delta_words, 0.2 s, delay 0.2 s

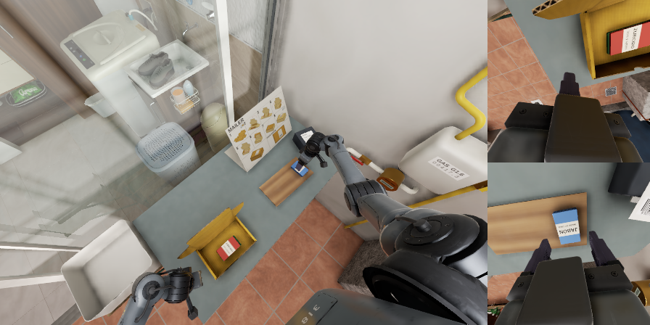R 322 923 461, 0 100 0, 72 0 69, 77. L -195 872 -73, 0 100 0, 97 0 26, 0. Base. Camera 1894, 0 89 45, 100 0 0

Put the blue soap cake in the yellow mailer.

R left 2 down 40 away 1 tipaway 0 L right 0
